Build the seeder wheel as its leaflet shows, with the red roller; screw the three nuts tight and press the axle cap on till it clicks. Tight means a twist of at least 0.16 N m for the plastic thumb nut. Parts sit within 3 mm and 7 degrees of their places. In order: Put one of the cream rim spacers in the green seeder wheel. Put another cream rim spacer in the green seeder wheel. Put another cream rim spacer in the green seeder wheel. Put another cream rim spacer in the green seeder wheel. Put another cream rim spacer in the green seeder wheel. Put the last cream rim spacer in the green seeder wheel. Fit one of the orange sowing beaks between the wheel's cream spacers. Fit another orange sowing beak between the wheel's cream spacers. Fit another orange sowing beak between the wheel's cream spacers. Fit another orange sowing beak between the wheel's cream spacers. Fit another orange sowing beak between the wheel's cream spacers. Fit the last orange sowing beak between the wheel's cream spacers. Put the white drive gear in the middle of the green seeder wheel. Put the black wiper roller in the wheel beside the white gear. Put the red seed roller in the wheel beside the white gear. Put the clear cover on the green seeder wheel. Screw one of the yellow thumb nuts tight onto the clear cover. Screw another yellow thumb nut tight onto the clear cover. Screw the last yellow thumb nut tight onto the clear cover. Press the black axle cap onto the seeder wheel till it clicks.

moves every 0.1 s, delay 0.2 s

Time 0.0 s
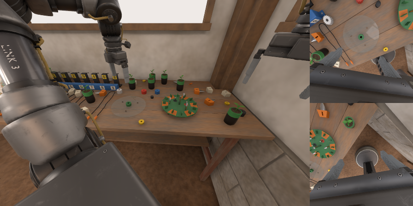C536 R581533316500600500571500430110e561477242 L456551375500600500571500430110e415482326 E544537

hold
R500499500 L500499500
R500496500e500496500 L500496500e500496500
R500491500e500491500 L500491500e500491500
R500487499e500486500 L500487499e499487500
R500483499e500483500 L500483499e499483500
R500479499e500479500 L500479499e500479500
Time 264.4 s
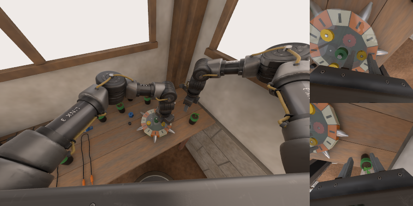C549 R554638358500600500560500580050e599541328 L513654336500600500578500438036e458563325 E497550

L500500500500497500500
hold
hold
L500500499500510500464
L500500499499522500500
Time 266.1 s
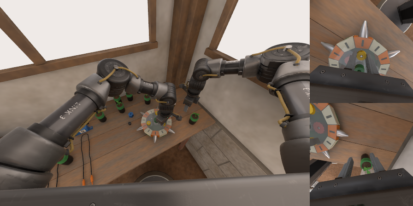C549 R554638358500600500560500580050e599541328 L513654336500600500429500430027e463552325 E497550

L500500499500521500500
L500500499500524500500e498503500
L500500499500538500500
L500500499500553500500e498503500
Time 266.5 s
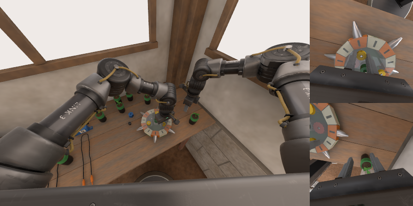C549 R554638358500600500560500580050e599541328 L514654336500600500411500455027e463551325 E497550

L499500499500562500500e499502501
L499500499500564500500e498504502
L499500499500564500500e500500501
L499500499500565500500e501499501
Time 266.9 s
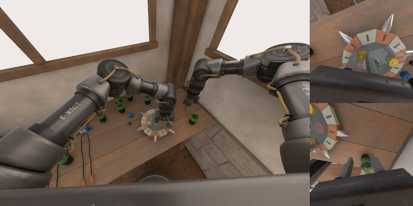C549 R554638358500600500560500580050e599541328 L514654336500600500402500518027e462552325 E497550

L499500499500565500500e501500501
L499500499500565500500e499502501
L499500499500565500500e500500501
L499500499500565500500e500499500
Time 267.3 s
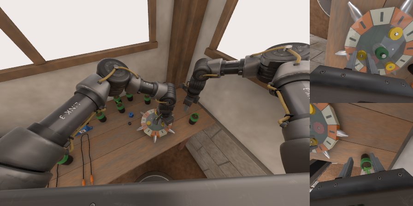C549 R554638358500600500560500580050e599541328 L514654336500600500442500581027e462552325 E497550

L499500500500565500500e500502501
L499500500500565500500e500502501
L499500500500565500500e502500501
L499500500500561500500
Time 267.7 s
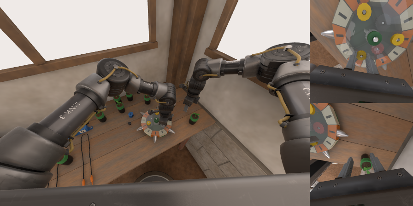C549 R554638358500600500560500580050e599541328 L514654336501600500537500593027e462552325 E497550

L499500500500540500500
hold
hold
hold
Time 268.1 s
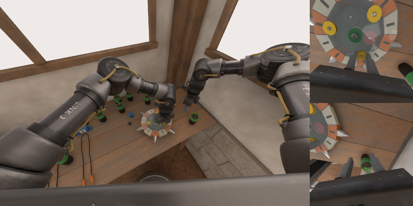C549 R554638358500600500560500580050e599541328 L514655336501600500591500541027e463550325 E497550

L499500500500491501510
L499501501501478501509
L499501501501460501500
L499500500500446500500
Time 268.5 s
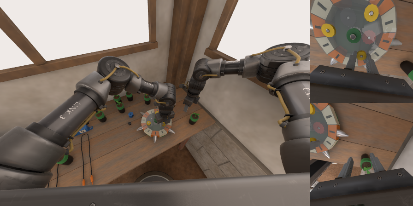C549 R554638358500600500560500580050e599541328 L514655336500600500591500542027e464550325 E497550

L500500499500437500500
L500500500500436500500
L500500500500435500500
L500500500500435500500
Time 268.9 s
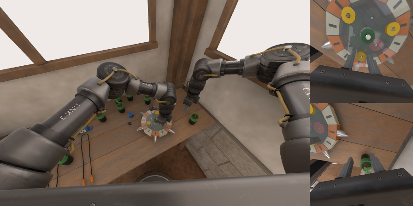C549 R554638358500600500560500580050e599541328 L513655336500600500546500589036e461556325 E497550

L500500499500435500500e497513500
L500500499500435500500e498507500
L500500500500435500500e499502500
L500500500500436501500e500498499
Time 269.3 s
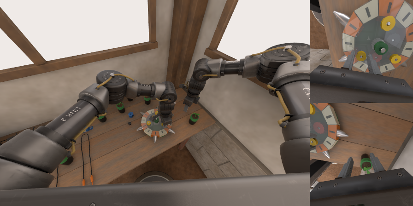C549 R554638358500600500560500580050e599541328 L513655336500600499470501596036e459563325 E497550

L500500500500435501500e500500499
L500499500500435500500e501499501
L500500500500435500500e498499500
L499500500500435500500e500500501
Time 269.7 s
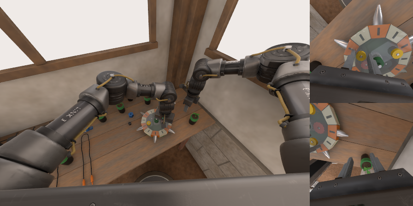C549 R554638358500600500560500580050e599541328 L513655336500600499404500527036e459563325 E497550

L500500499500435500500e500501500
L500500500500435500500e499501500
L500499500500435500500e500501500
L499500500500435500500e502500501
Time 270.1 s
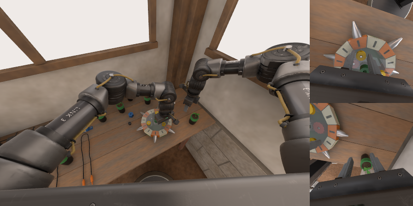C549 R554638358500600500560500580050e599541328 L513655336501600500418500443036e458563325 E497550

L500500500500435500500e501500500
L500500500500439500500e502498500
L500500499500460500500
L500500500500482500500
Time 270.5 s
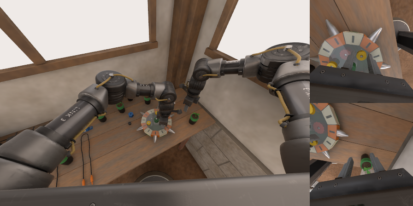C549 R554638358500600500560500580050e599541328 L513654336501600500493500400036e458563325 E497550

hold
hold
hold
L500499499500510500464
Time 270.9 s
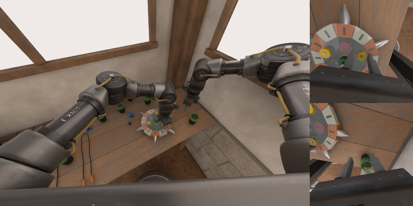C549 R554638358500600500560500580050e599541328 L513655336500600500529500404036e458563325 E497550

L500499499499522501500
L500499499500538501500
L500499499500549500500e506484501
L500499499500556500500
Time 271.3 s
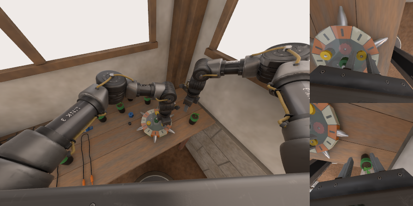C549 R554638358500600500560500580050e599541328 L513655336500600500516500401029e459562325 E497550

L500499499500558500500
L500499499500558500500
L500499499500558500500
L500499499500558500500e504490499
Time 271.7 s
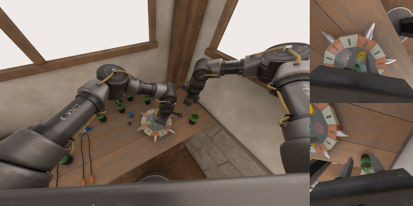C549 R554638358500600500560500580050e599541328 L513654336500600500447500415028e461556325 E497550

L500499499500558500500e501498500
L500499499500557500500
L499499499500557500500e501499501
L499499499500558500500e499501501
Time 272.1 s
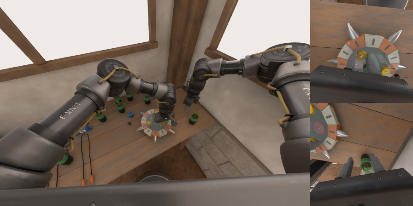C549 R554638358500600500560500580050e599541328 L513655336500600500402500478028e462552325 E497550

L499499499500558500500e498502501
L499499499500558500500e500501501
L499499499500556500500e499503501
L499499499500547500500
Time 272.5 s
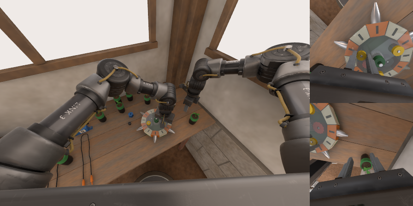C549 R554638358500600500560500580050e599541328 L513654336500600500416500554028e462552325 E497550

L499499499500535500500
L499499499500529500500e501500501
L499499499500527500500
L499499499500527500500
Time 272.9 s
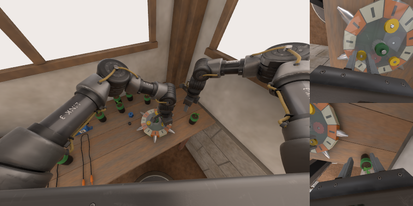C549 R554638358500600500560500580050e599541328 L514655336500600500465500594028e463552325 E497550

L499499499500527500500e500499500
L499499499500527500500e498503501
L499499499500527500500
L499499499500527500500e500499500
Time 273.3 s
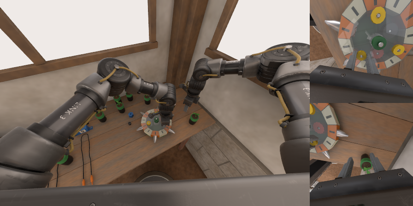C549 R554638358500600500560500580050e599541328 L514655336500600500502500600028e463552325 E497550

L499499499500528500500e499503501
L499499500500527500500
L499499500500526500500
L500500499500491500500
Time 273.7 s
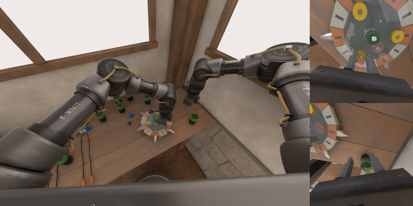C549 R554638358500600500560500580050e599541328 L514654336500600500538500592028e462552325 E497550

hold
hold
L501500499
hold
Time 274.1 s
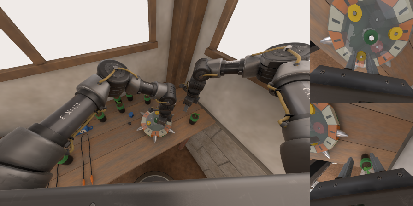C549 R554638358500600500560500580050e599541328 L513655336500600500541500591028e462553325 E497550

L501500499500501500500
L501500499500505500500
L501500499500508500500
L501500499500508499500
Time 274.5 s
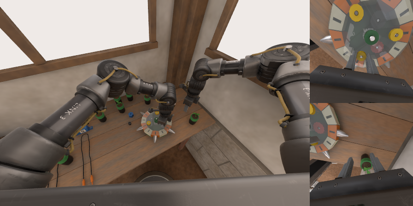C549 R554638358500600500560500580050e599541328 L513655336500600500541500591028e462553325 E497550

L500500499500506500500
hold
L500500499500501500500
hold
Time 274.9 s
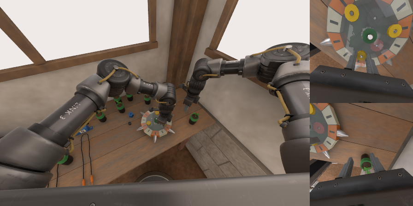C549 R554638358500600500560500580050e599541328 L514655336500600500549500587027e462552325 E497550

hold
L500500499500507500500
L500500499500514500500e499502500
L500500499500516500500
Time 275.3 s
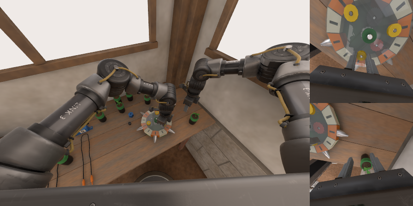C549 R554638358500600500560500580050e599541328 L514655336500600500551500586027e463552325 E497550

L499500500499513500500
L499500500499508500500
hold
L500500500500501500500
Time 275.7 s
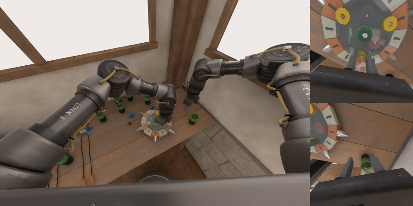C549 R554638358500600500560500580050e599541328 L514655336500600500565500576026e463553325 E497550

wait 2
L500500500500503500500
L499500500500506500500
L499500500500507500500
L499500500500506500500
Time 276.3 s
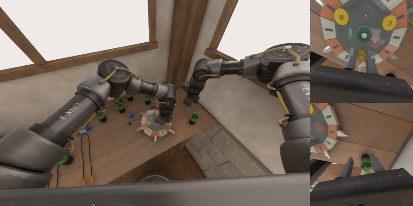C549 R554638358500600500560500580050e599541328 L514655336500600500567500574026e463552325 E497550

hold
hold
hold
L500500500500501500524
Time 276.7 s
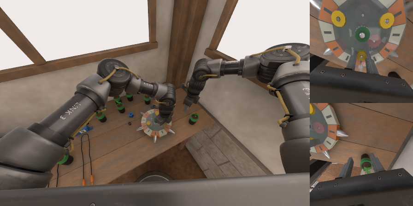C549 R554638358500600500560500580050e599541328 L514655336501600500572500569026e463552325 E497550

hold
hold
hold
hold
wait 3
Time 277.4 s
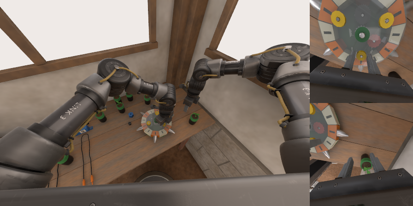C549 R554638358500600500560500580050e599541328 L514655336501600500573500569041e463552325 E497550

L498494500
L495485500500500501500
L484479502500499501500
L467478505
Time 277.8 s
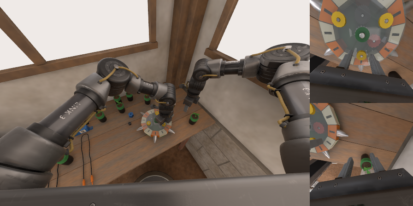C549 R554638358500600500560500580050e599541328 L513654336501600500573500568050e463551325 E497550

L449484508500498500500
L437492510
L433498511
L432500511500499500500
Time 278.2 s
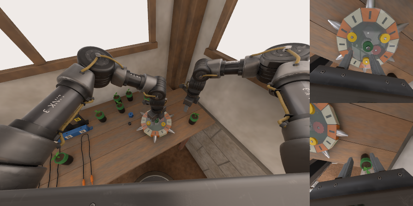C549 R554638358500600500560500580050e599541328 L499646338500600500572500570050e451544328 E497550

L433500510
L432501510500498500500
L437508509
L446521508
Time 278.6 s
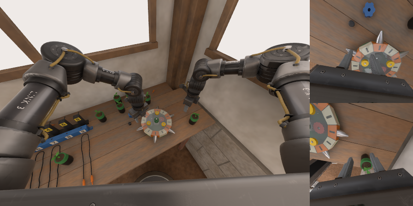C549 R554638358500600500560500580050e599541328 L472646343500600500571500570050e427541329 E497550

L463530506499499501500
L481531503
L495525501
L500518500
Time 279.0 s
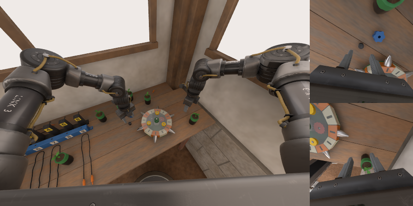C549 R554638358500600500560500580050e600541328 L454655346500600499570500572050e411545327 E497550

L500510500
hold
hold
L501500500
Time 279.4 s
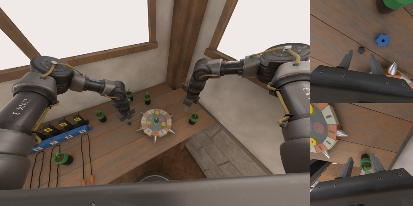C549 R554638358500600500560500580050e599541328 L452661346499600499570501572050e411551327 E497550

hold
hold
hold
hold
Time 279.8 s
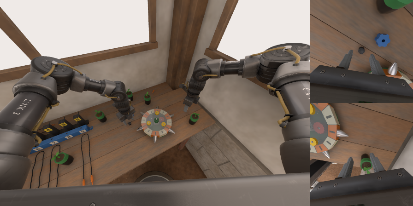C549 R554638358500600500560500580050e599541328 L453661346499600500570501572050e411551327 E497550

L499505500500499499500
L499510500
L499514500501499500500
L500515500
L500515500
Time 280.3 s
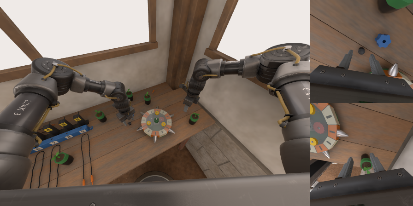C549 R554638358500600500560500580050e599541328 L453663346500600499569500573050e411553327 E497550

L500512500
L500507500
hold
hold
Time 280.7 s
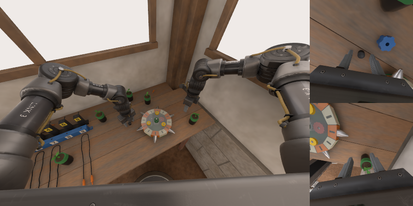C549 R554638358500600500560500580050e599541328 L453669346500600500569500573050e412557327 E497550

hold
L500500500500500500460
L500500500500500500460
L500500500500500500460
L500500500500500500460
L500500500500500500470
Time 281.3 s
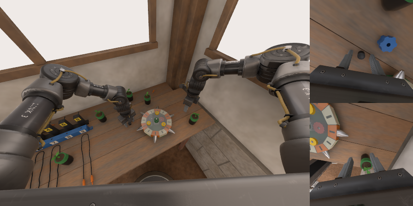C549 R554638358500600500560500580050e599541328 L453670346500600500569500573045e412558327 E497550

hold
L500494499
L500484499
L500469500499500499500
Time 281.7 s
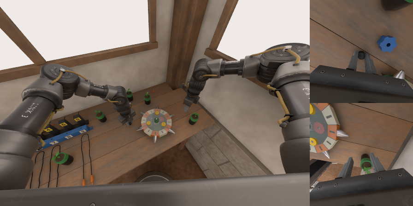C549 R554638358500600500560500580050e599541328 L453670346500600500569500573021e412558327 E497550

L500455500
L507445500
L519443499e510457500
L537454498
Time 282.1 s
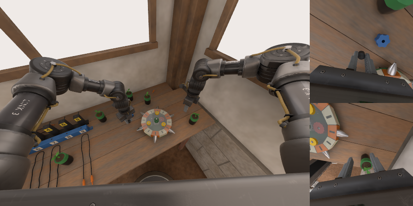C549 R554638358500600500560500580050e599541328 L453659346501600500569500573021e409549327 E497550

L554473498500500501500
L566491498
L570498499
L567501498
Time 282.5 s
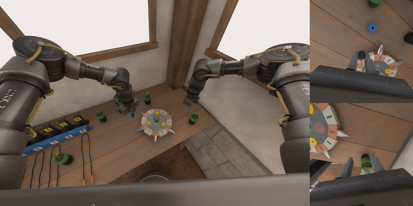C549 R554638358500600500560500580050e599541328 L465641345501600500569500573021e418537328 E497550

L563502497
L552505498
L536510499
L519514500
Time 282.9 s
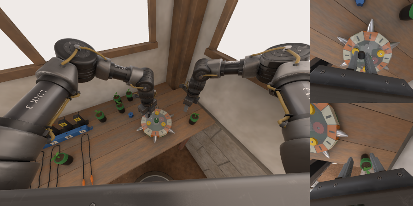C549 R554638358500600500560500580050e599541328 L491641344500600499569501573021e441540329 E497550

L507513500
L501509500
hold
L499501500
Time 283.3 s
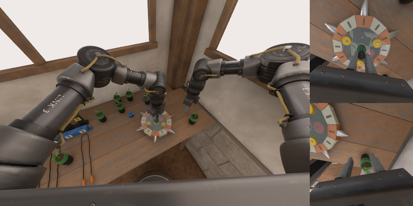C549 R554638358500600500560500580050e599541328 L502645344500600500569500573021e451544328 E497550

hold
hold
hold
hold
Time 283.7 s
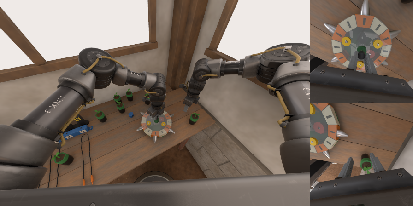C549 R554638358500600500560500580050e599541328 L502647344500600500569500573021e452545328 E497550

L500502500
L500505500
L501506500
L500506500
L500506500
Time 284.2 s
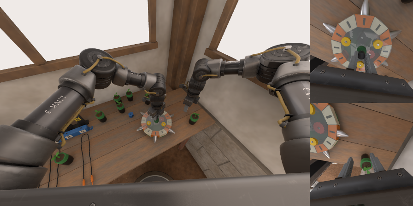C549 R554638358500600500560500580050e599541328 L502648344500600500569500573021e452546328 E497550

L499507499
L500507500
L500506500
L500506500
